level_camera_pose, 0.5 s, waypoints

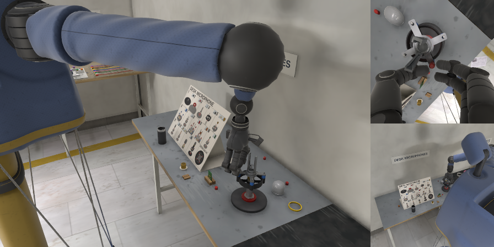R 178 652 899, 0 100 -1, -58 -1 -82, 12, tips 0 -18 159, 15 17 160, -15 16 160. Base. Camera 797, -1 45 89, 100 3 0
R545663475500600499442499418012t500500500i500500500m500500500 B500500500

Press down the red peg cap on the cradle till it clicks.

R544661470500600499442499418011
